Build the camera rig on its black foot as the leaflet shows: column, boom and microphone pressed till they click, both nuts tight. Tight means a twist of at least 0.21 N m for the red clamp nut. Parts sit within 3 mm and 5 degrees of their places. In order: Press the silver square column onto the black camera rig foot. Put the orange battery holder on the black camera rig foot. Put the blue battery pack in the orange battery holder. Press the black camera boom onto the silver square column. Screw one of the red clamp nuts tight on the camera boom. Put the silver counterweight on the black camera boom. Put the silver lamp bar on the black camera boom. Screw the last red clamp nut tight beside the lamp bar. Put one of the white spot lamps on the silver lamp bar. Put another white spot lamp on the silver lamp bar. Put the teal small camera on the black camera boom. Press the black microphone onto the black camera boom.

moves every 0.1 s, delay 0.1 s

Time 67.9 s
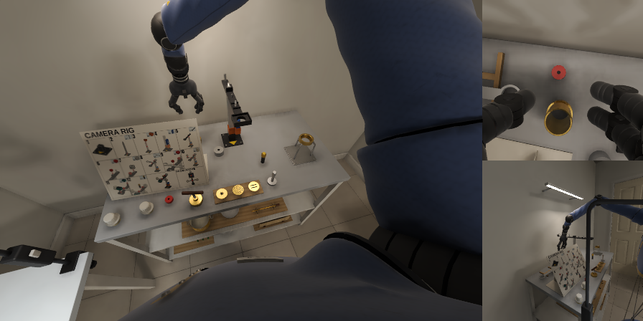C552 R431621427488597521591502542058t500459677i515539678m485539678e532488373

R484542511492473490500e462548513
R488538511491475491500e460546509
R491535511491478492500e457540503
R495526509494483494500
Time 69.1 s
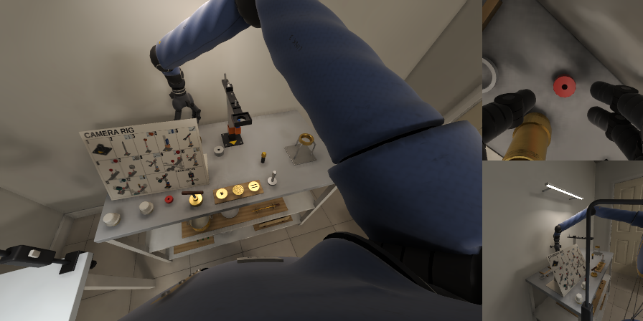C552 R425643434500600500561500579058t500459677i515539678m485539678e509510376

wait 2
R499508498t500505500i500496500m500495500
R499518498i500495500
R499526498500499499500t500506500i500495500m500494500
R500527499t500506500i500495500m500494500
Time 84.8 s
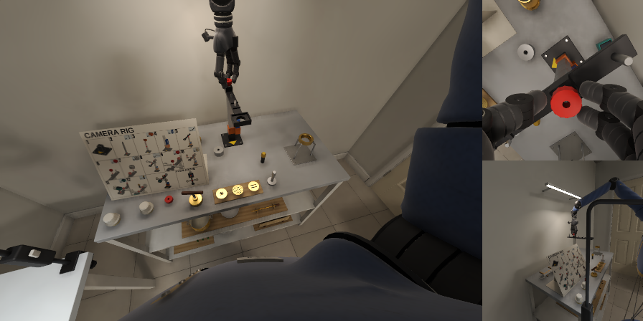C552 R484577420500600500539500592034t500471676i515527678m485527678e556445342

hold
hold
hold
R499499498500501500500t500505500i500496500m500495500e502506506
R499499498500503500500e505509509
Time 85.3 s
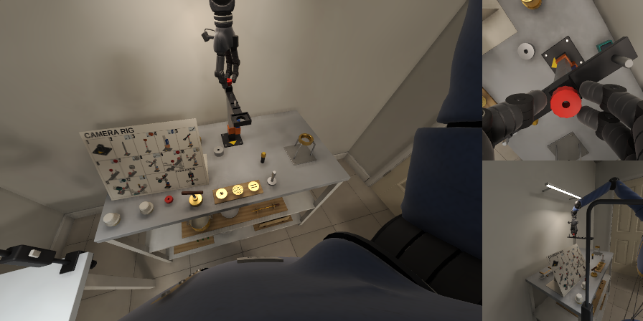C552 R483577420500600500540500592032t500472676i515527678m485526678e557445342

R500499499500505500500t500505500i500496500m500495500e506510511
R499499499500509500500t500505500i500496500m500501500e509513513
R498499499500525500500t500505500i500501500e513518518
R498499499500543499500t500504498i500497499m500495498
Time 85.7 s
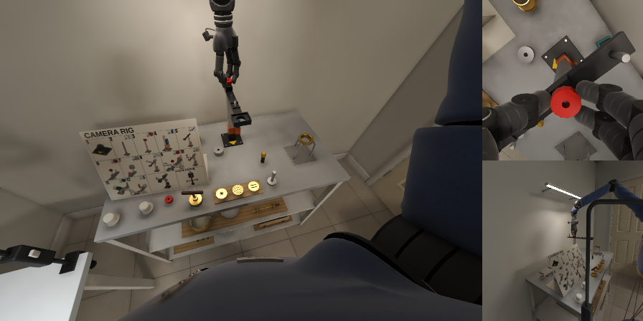C552 R483577420499600500558501582024t500478677i515524678m485525678e562450347

R498500500500551499500t500513494i500489496m500486496
R498500501500552500500t500522489i500481493m500480493
R499499500500551500500t500524489i500480493m500480493
R499499500500550500500t500524489
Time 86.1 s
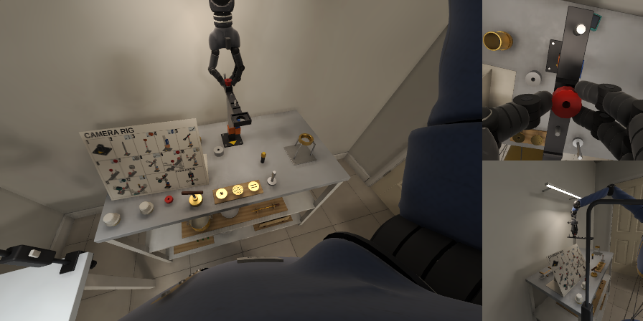C552 R483577421499600499598501518020t500479675i515521677m485521677e568458354

R499499500501550499500m500482494
R500499500500550499500e505515512
R500499500500550500500
R501499500500550500500
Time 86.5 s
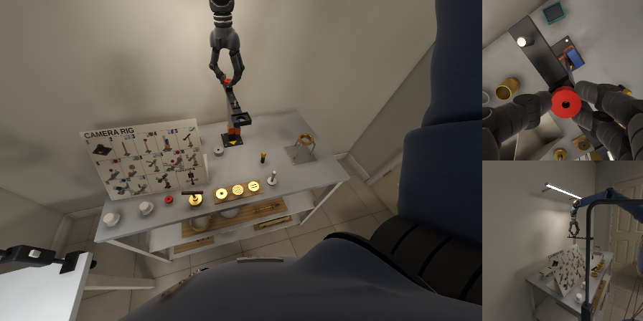C552 R483577421499600499583500445019t500479675i515521677m485521677e572464359

R501499500500550500500e506516510
R501499499500550499500
R501499498501550499500
R502499498501550499500
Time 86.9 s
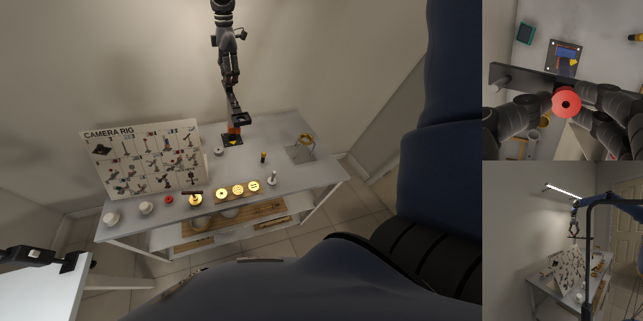C552 R484577422499600500522500402019t500479675i515521677m485521677e575470362

R502499497500549500500e505514509
R501500497500548500500
R501499496500547499500
R501499496500547499500e502512507
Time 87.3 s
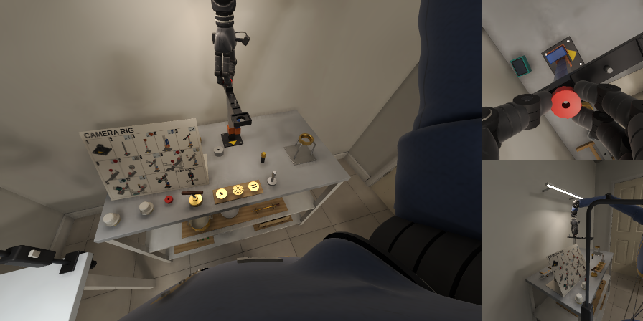C552 R485577421499600500451500413020t500479676i515521677m485521677e578476365

R501500496500547499500e502511506
R500499495500548500500e502512507
R500499495500547500500e502512507
R500500494500546499500e498502502
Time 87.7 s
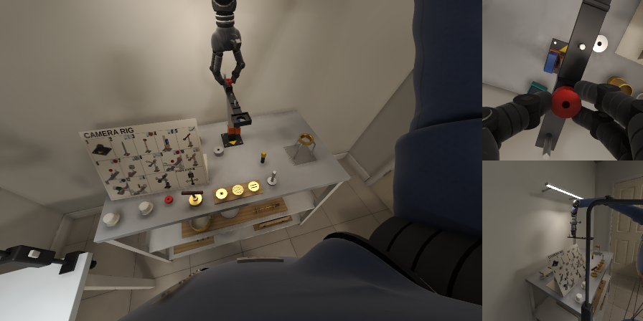C552 R485577421499600500403499476019t500479675i515521677m485521677e580480367

R499500494500544499500e495496499
R498499494500543499500e497502502
R498499494500543500500e499509505
R498500495500543500500e498505503
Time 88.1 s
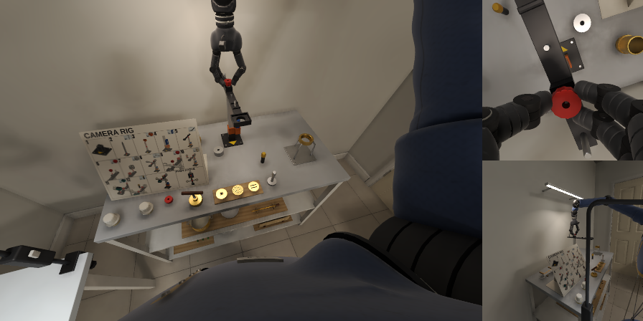C552 R485577420499600501406499533019t500479675i515521677m485521678e580480367

R497500495499543500500e496503503
R497499495499543499500e494497500
R497499495500545499500e494496499
R496500496500546499500e497503502
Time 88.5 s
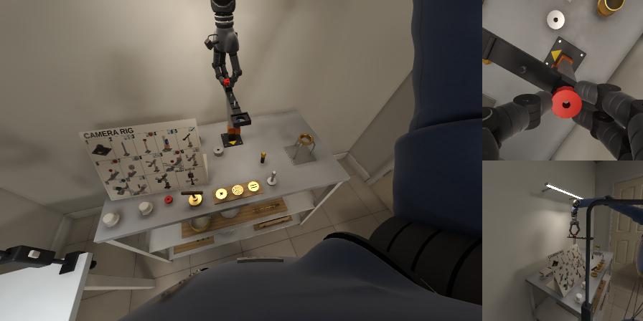C552 R485577420500600500455500589019t500480675i515522677m485521678e579478367

R496500496500536500500e498508505
R497500497499517500500
hold
hold
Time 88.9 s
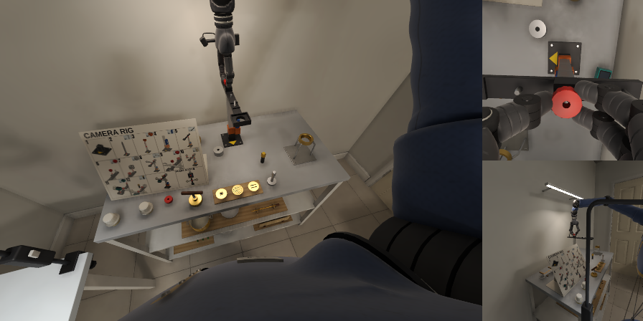C552 R484577420500600500478500598019t500480675i515522677m485521678e579480368

R497499496500500500500t500518493i500485495m500486495e497498499
R496499496500497500500t500506498i500495499m500495499e496494497
R497499496500479500500t500499500i500501500m500501500e495492497
R497499497499460500500t500498500i500502500m500502500e495491496
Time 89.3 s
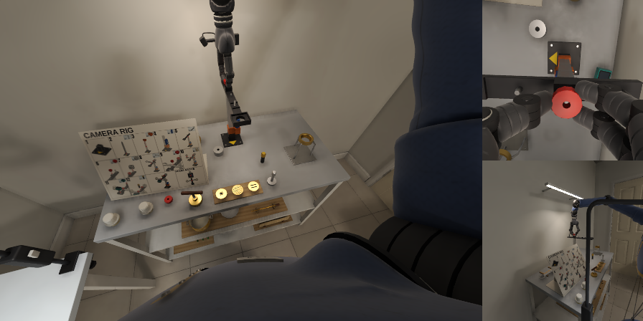C552 R484577420500600500467500594022t500479676i515523678m485523678e578477366

R498499498499452500500t500497500i500502500m500502500
R498499498500451500500t500497500i500503500m500502500
R499500499500450500500i500502500e495490494
R500499499499450500500
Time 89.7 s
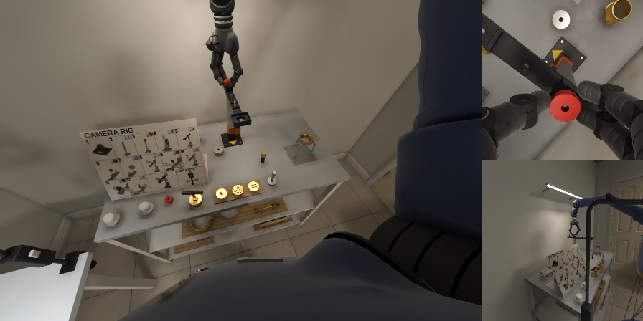C552 R484577420500600500408500540029t500475676i515526678m485526678e576472364

R500498500499451500500e493489494
R499498500500452500500t500499500m500501500
R499498500500452500500t500499500e493488493
R499499500500452500500t500499500
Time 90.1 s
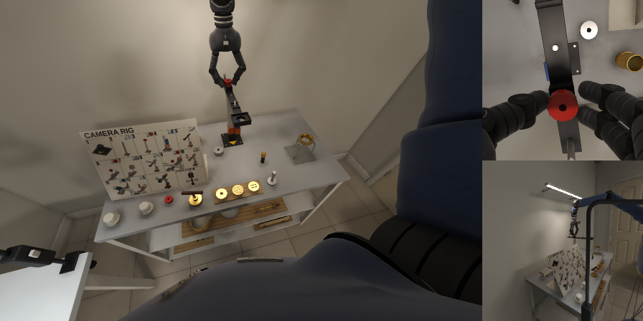C552 R484577420500600500403500477030t500474676i515526678m485527678e574467360

R498498500500452500500e492489493
R498498500500451500500
R499498500500450500500e490488491
R499498499500450500500
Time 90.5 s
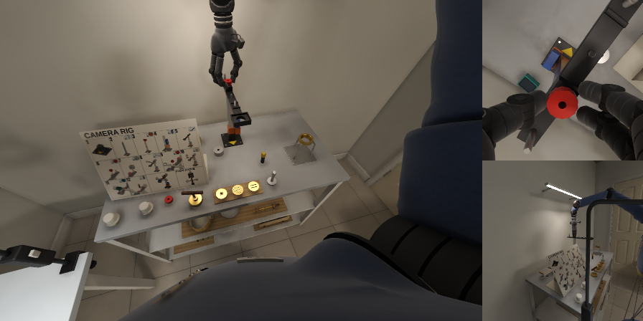C552 R484577421500600500444500417031t500473676i515526678m485527678e570461356

R498498498500450500500e489487491
R498498499500450500500t500499500i500501500
R498499499500449500500e488488491
R499499499500449500500
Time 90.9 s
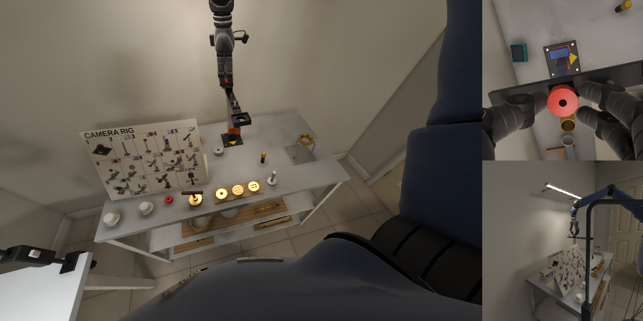C552 R483577421500600500518500402032t500472676i515527678m485527678e565454351

R499498498500450500500e487487489
R498497498500449500500
R498498497500448500500
R498498497499449500500e485489488
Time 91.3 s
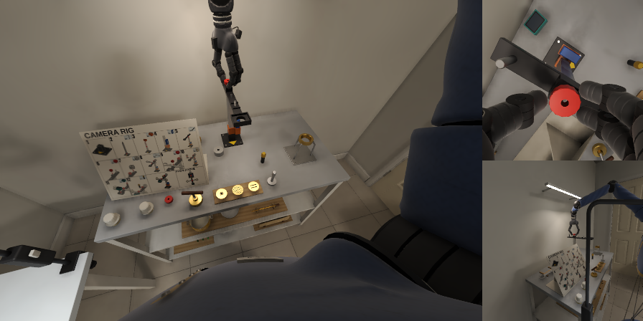C552 R483577420500600500582500443033t500472676i515527678m485527678e559448346

R500498498499451500500
R499498498500452501500e495497497
R499499497500452501500e502502503
R500499498500452500500e501503504
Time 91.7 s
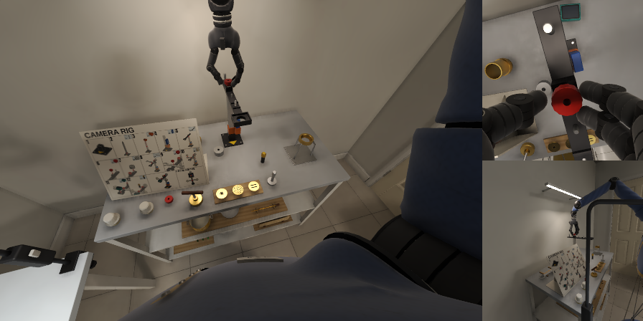C552 R483577420500600500597500523033t500472676i515527678m485527678e556445342

R500499498500453500500e500503503
R499499497500454500500e500503503
R500498497500454500500e500502503
R500498498499454500500e500502503
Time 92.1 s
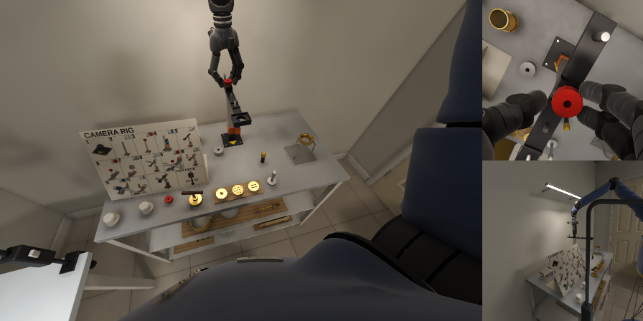C552 R483577420500600500566500575033t500472676i515527678m485527678e556444342

R500498498499466500500e500503503
R499499499500485500500
hold
hold
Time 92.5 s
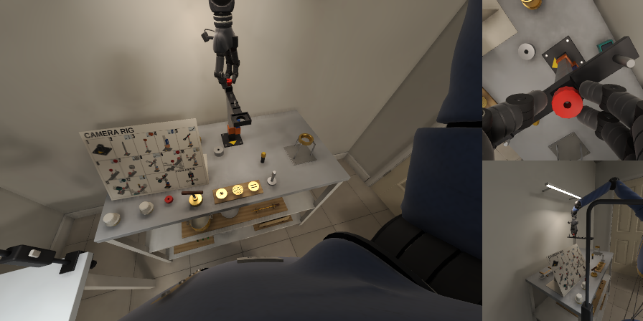C552 R483577420500600500540500592033t500472676i515527678m485527678e556445342

Rm500499500
R500499499500501500500t500504501i500496501m500495500e503506506
R500499499500502500500e506508509
R500499499500505500500t500504500i500495500m500494500e507509510
R499499499500509500500t500506500i500499500m500501500e509513513
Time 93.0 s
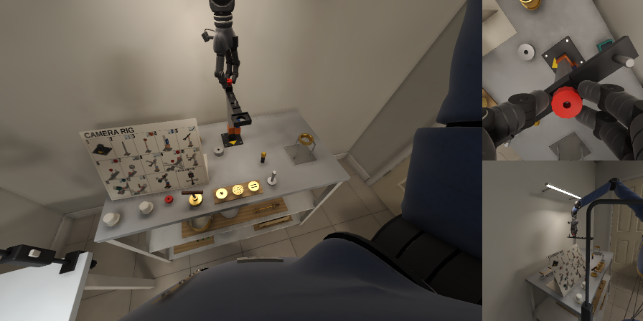C552 R483577420500600500544501590026t500475677i515524679m485523679e559446344

R498499499500526499500t500506500e513519518
R498499499500543499500t500502500
R498499499500550500500t500508496i500491497m500488497
R498500500500552500500t500518492i500482494m500481494
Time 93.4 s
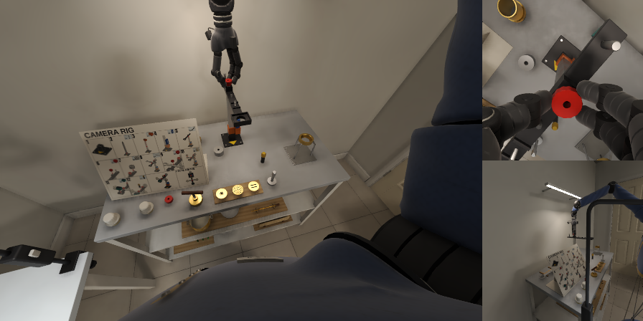C552 R483577420500600499579501561024t500478677i515524679m485525679e565454351

R498499500500551499500t500526488i500477491m500477492
R498499500500550499500t500525488e505516514
R498499499501550499500t500526488
R498499499501550500500
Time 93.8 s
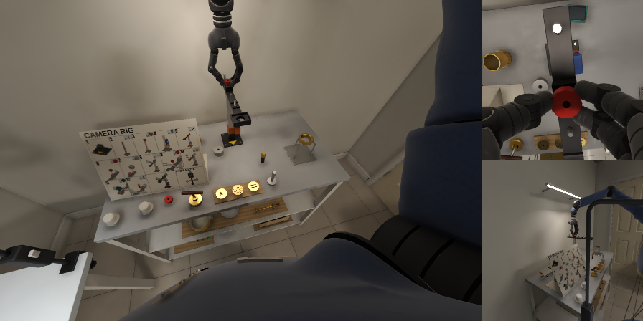C552 R483577421500600499599500489019t500480676i515522678m485521678e569460356

R499499500500550500500i500478492
R500499499500549500500e505516511
R499499499500549500500
R500499499500550500500
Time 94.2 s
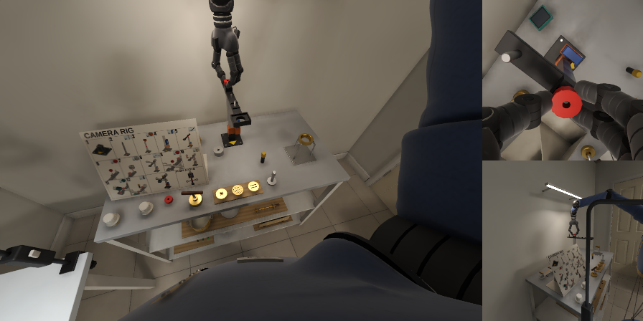C552 R483577421499600500557500418019t500480676i515522678m485521678e573467360

R500499498500550500500e505515510
R500499498500550499500
R500499497500549499500
R499499497500548500500
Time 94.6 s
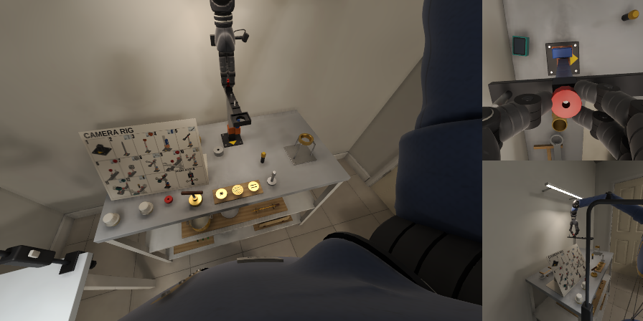C552 R484577421500600500494500400019t500479676i515521678m485521678e576473364

R499499497500547500500e504513508
R499499496500547500500
R499500496500548499500
R499499496500547499500e502512507
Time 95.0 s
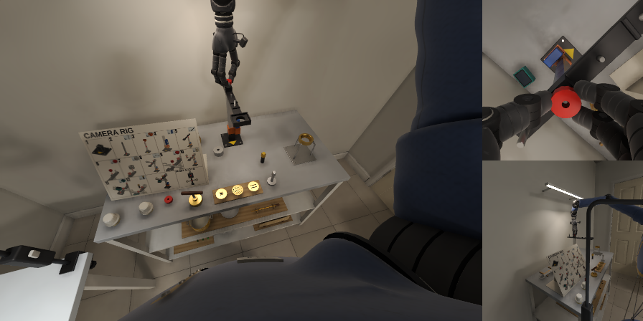C552 R484577421499600500429499429019t500479676i515521678m485521678e578478367

R498500496500547500500e502511506
R498500496500546500500e501507504
R498499496500544500500e498498499
R498500496500544500500e498499500
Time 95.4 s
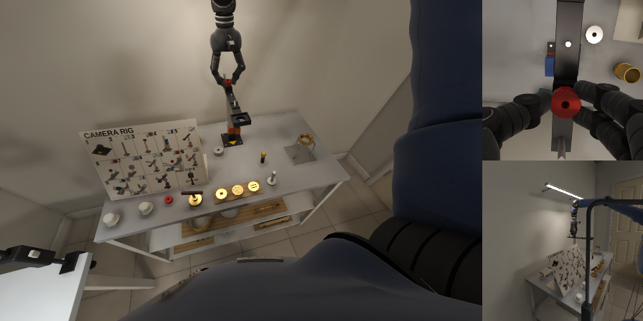C552 R485577421499600500400499492019t500479676i515521678m485521678e579479367

R498500495500546500500e500507504
R497500495500547500500e500507504
R497500496500545500500e498505503
R497499496500543500500e497500501
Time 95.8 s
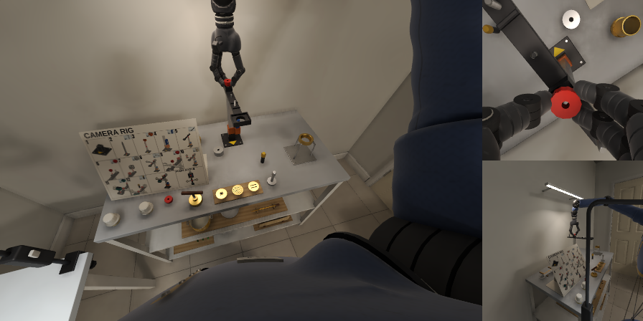C552 R485577420499600500424499565019t500479676i515521678m485521678e579480368

R496499496500543500500e496496499
R496500496500543500500e496500501
R497500496500533500500
R497500497500516500500
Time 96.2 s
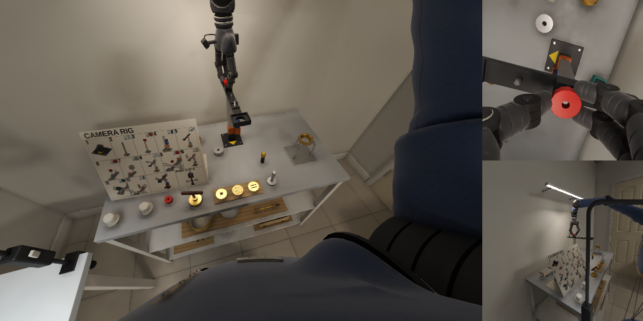C552 R484577420500600500469500595019t500479676i515521678m485521678e579480368

hold
hold
R496499497499500500500t500520491i500484494m500485494e495498500
R495499496499497500500t500507498i500494499m500495499e492494498
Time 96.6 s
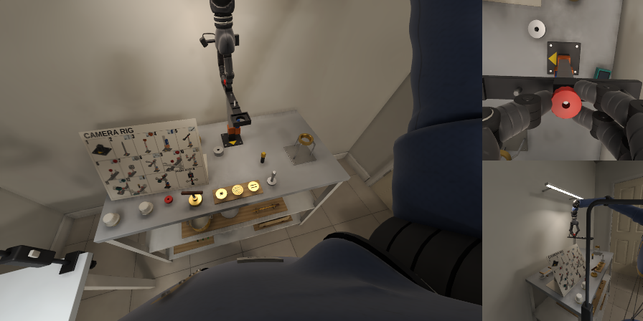C552 R484577420500600500478500598019t500479676i515521678m485521678e578479367

R495499496499479499500t500499500i500501500m500501500e493492497
R496499497499460500500t500498500i500502500m500501500e494492496
R497499498499452500500t500497500i500502500m500502500e495491495
R499499499500450500500t500496500i500504500m500502500
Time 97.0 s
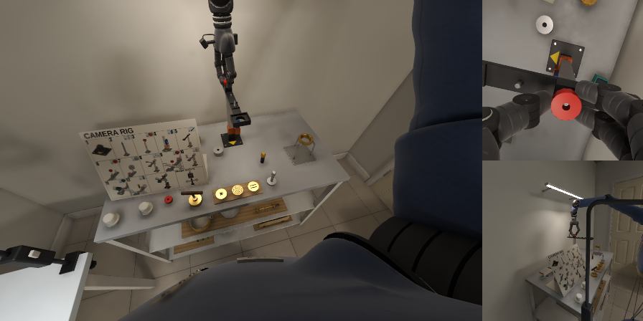C552 R484577420500600499443501582024t500477677i515523678m485525679e576475365

R500499499500450500500t500494500i500504500m500504500e496490495
R501499500500451500500t500495500m500502500
R500498500500452500500e495489493
R500499500500452500500t500499500
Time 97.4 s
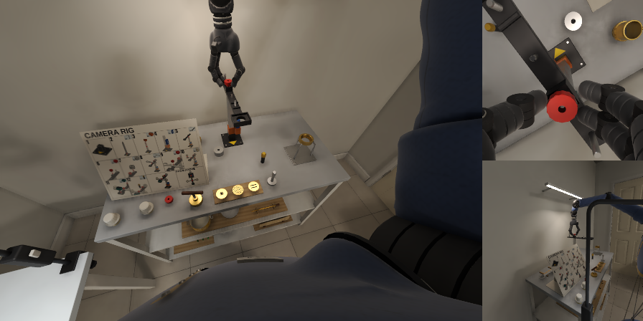C552 R484578420501600500401501513035t500470677i515527678m485528679e574470362

R499497500500452500500t500501500e493489493
R499498500499451500500
R499498500500450500500e491488492
R499499500500450500500
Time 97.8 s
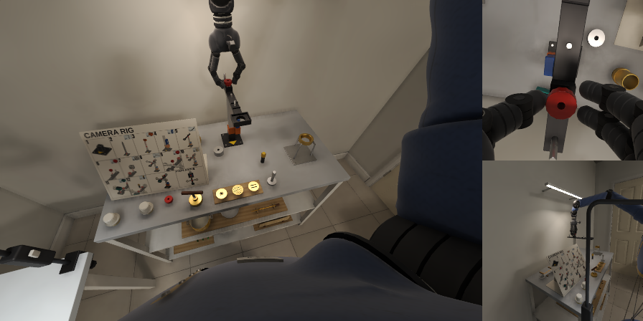C552 R484577420500600500413500450034t500471677i515527678m485528679e571464358

R498498499500450500500e490487492
R498498499500449500500
R498498499500449500500e489487491
R499498499500450500500
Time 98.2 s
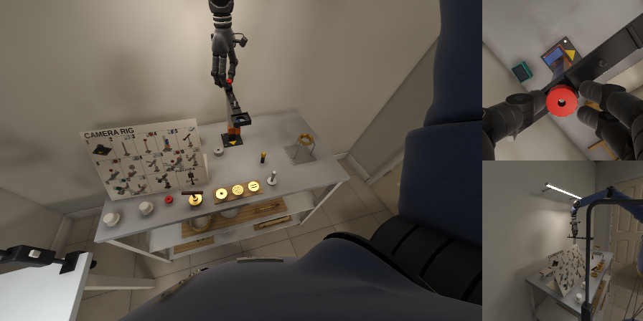C552 R483578421500600500473501404034t500471677i515527678m485528679e567457354

R498498499500450500500e488488490
R498498499500450500500
R498498498500450500500
R498498498500449501500e486488489
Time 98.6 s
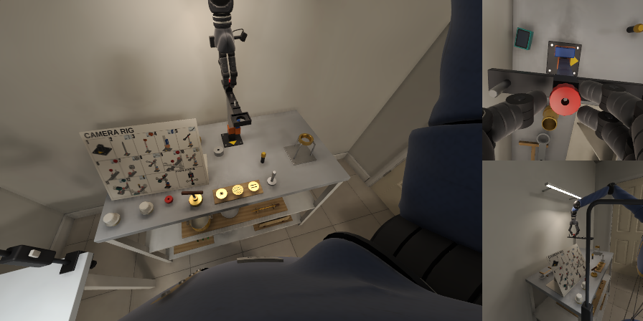C552 R483577421500600500547500412034t500471677i515527678m485528679e562451348

R499499498499448501500
R499498497500449500500
R499498497500450500500
R499498497500452500500e494498498
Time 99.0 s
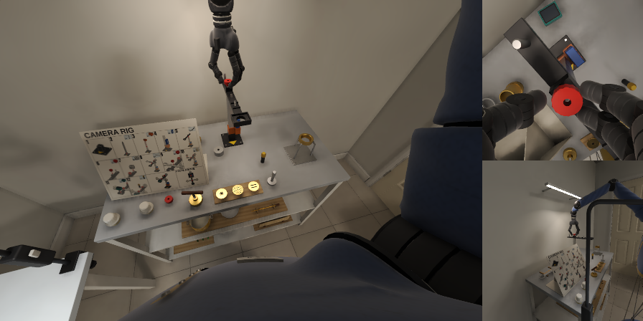C552 R482577420500600500596500471034t500471677i515528678m485528679e555445342

R499499498500453500500e501503504
R500499498500454500500e501504504
R500499498499454500500m500500499e500503503
R499498497499454500500e500502503
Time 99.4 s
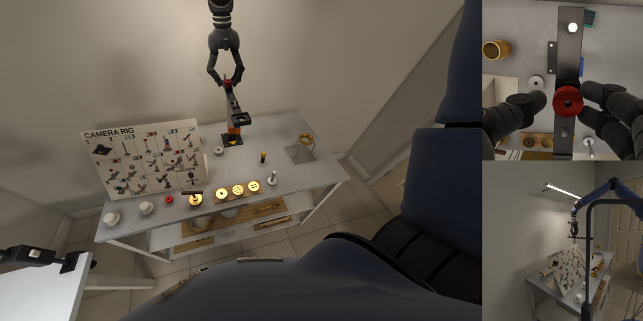C552 R483577420500600500591500541034t500471677i515528678m485528679e555445342

R499498497500454500500e500502503
R500499498500454500500e500502502
R500499499500467500500e499503503
R499498499500485500500
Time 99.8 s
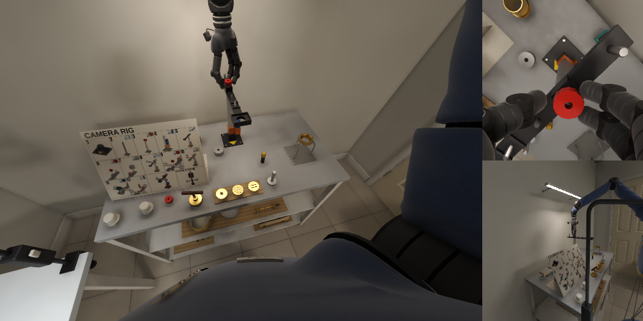C552 R483577420500600500546500589034t500471677i515528678m485528678e556445342

hold
hold
R500499499500502500500t500505500i500494500m500496500e503506506
R500499499500503500500e506509509
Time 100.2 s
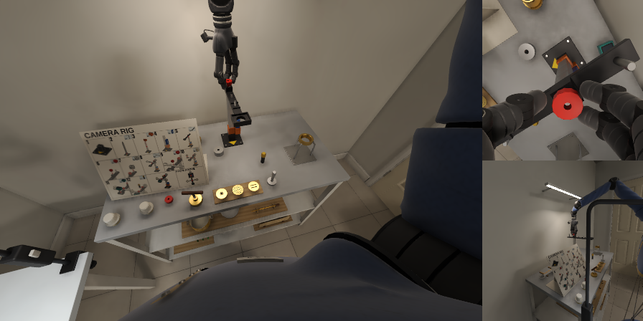C552 R483577420500600500540500592034t500471677i515527678m485528678e556445343

R500499499500504500500t500505500i500494500m500499500e507510511
R499499499500509500500t500505500i500499499m500501500e509512513
R498499499500526500500t500505500m500502500e513518518
R498499499500543499500t500505500
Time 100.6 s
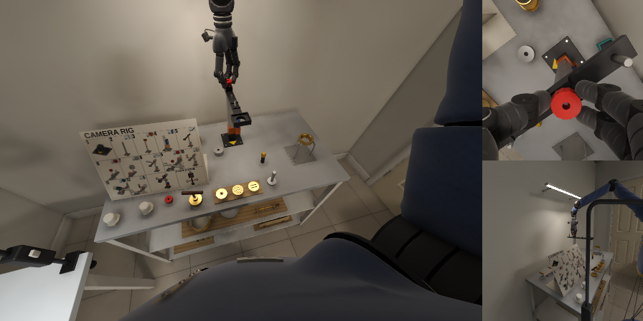C552 R483577420499600499551501586024t500478677i515523678m485527678e561450347

R499499500500551499500t500508497i500491498m500492498
R499499500500552499500t500517492i500483495m500484495
R499499500501551500500t500525487i500476491m500478492
R499499499501550500500m500481493
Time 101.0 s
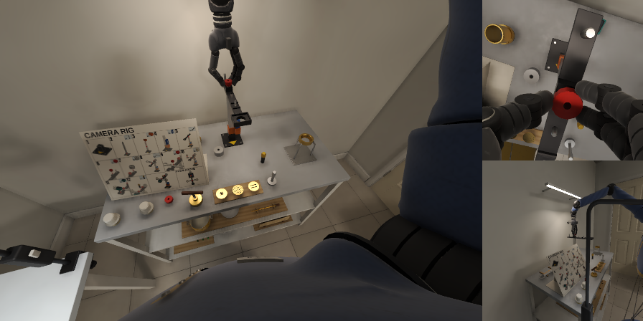C552 R483577421499600499598501518020t500480676i515522678m485524677e567457354

R500499499500550499500t500525488m500481494
R499499499500550499500e504516512
R499499499500550500500i500478492
R500499498500550500500
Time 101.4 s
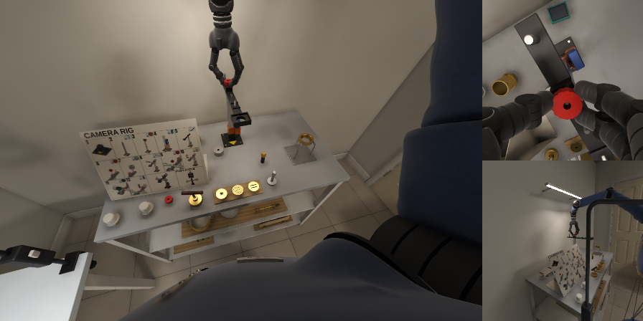C552 R483577421500600500588500453020t500480676i515521678m485524677e571464358

R500499498500549500500e505515511
R500499497500549499500
R499499497500550499500
R499499497500550500500e505516510
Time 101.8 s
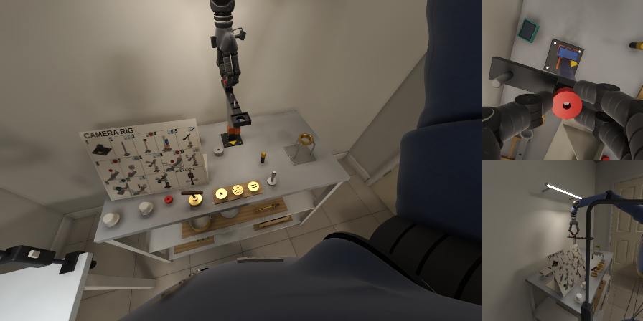C552 R484577422500600500532500405020t500480676i515521678m485523677e574470362

R499499496500549500500
R499499496500548500500
R498499496500548499500e503513508
R498499496500547499500e501511507
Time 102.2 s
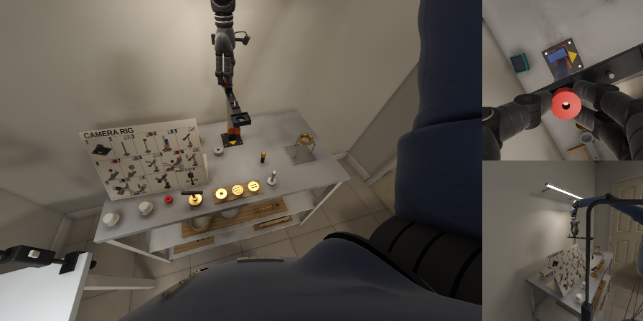C552 R484577421499600500459499409020t500480676i515520678m485523677e577476365

R498499496500547500500e502512507
R498499496500547500500e503513507
R497499496500547500500e501513507
R497499496500546500500e498502502
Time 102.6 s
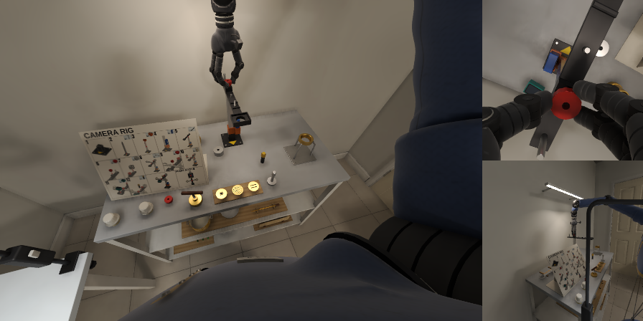C552 R485577421500600500409500459020t500479676i515520678m485523677e579480368

R497499496500544499500e496497499
R496499496500544499500e498502502
R496499496500544500500e501509505
R497499496500543500500e500505503
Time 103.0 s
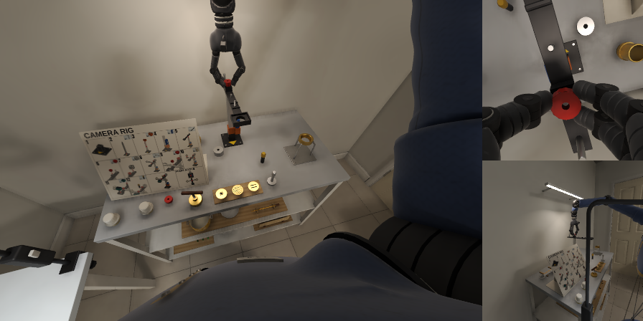C552 R485577420500600500403500526020t500479676i515520678m485523677e579480368

R496499496500543500500e498504502
R496499497500543500500e496497499
R496498497500544500500e496496499
R496499497500546499500e497503503
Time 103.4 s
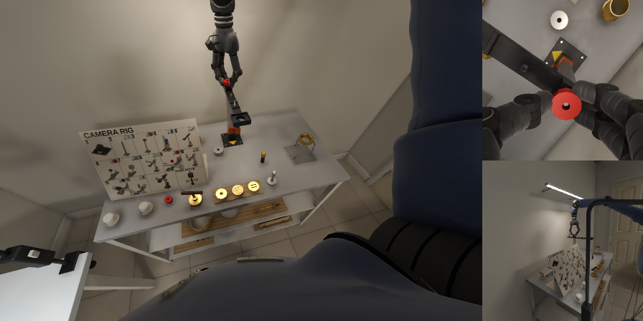C552 R484577420500600500447500585020t500480676i515520678m485523677e578479367

R496499497500536500500e499508505
R497498497500517500500
R497498497500504500500
hold
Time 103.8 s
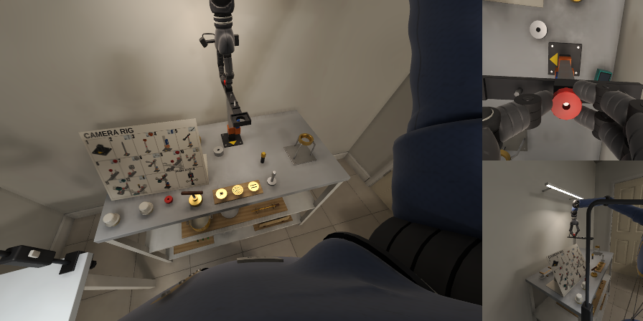C552 R484577420500600500478500597020t500480676i515520678m485523678e578480368

hold
R497498498500500500500t500514494i500489496m500491497e497499500
R497498498500497500500t500499500i500499500m500499500e496494497
R497498498500479500500t500499500i500501500m500501500e496492496
